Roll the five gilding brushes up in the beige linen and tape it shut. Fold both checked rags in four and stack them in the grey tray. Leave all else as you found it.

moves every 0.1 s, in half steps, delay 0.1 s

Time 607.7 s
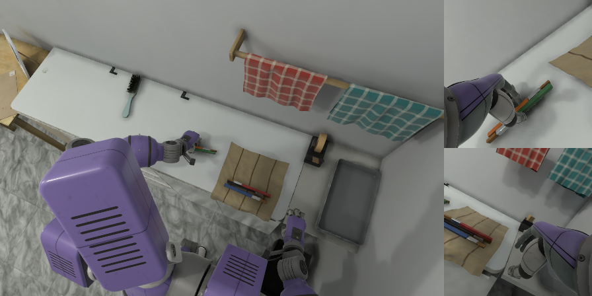C568 R538770281495595530539474588042t515518625i521575625m504575625r487576622e536711173 L448784364501600500461500408016t515470624i521438625m504441626r488443622e369708329

L524456476504502499500
L535464468
L542476460502502500500e528506511
L547488455504502499500e534512510
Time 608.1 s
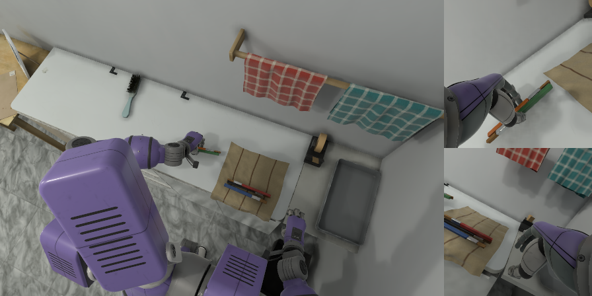C568 R537770281495595530539474588042t515518625i521575625m504575625r487576622e536711173 L454777358501600502460502408016t516470624i521438625m504441626r488443622e370707330

L549494453504502499500e539520505
L548498451504502497500e541524503
L547500453504502497500r500501500e543524503
L547500453504502499500
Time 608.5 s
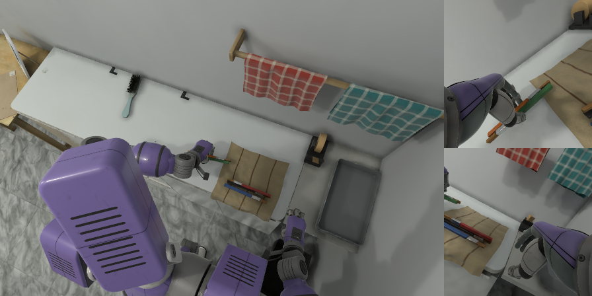C568 R538770281495595530539474588042t515518625i521575625m504575625r487576622e536711173 L466776347503600506458506409016t515470624i521438625m504441626r488443622e381713332

L549498453504504499500
L549500453r500502499
L547500455502502498500
L549500453502502498500e556522496
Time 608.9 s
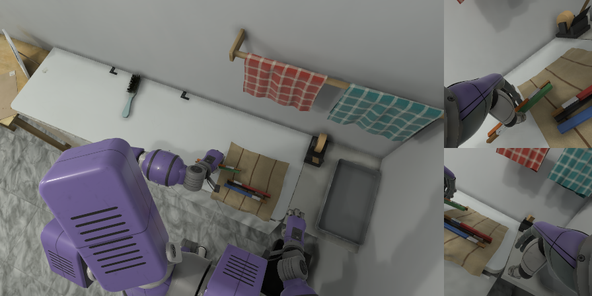C568 R538770281495595530539474588042t515518625i521575625m504575625r487576622e535711173 L477776336504600508457509410016t516470624i521438625m504441626r488443622e392719331

L549500453504502499500r500501500e558518494
L550500451504502499500e559520490
L549500453504502497500e556520486
L549502453504504497500r500502499e554520485
